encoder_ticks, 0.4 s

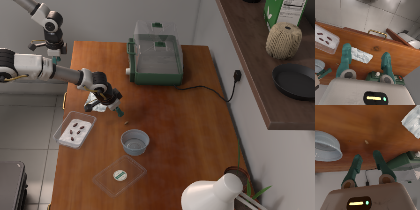R joints 2 61 18 57 -3 39 -28, 678 -62 93, 38 26 -89, -54 84 1, 26. L joints -9 14 1 111 0 54 10, 432 114 174, 0 0 -100, 0 100 0, 72. Torso joints 571. Camera 642 -1236 1141, 12 75 -65, 99 -8 9
2069,2744,2248,2693,2018,2494,1734,26,1946,2212,2059,3315,2044,2664,2164,72,571

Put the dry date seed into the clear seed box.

2015,2935,2253,2425,2010,2537,1702,26,1946,2211,2059,3316,2044,2664,2164,72,571
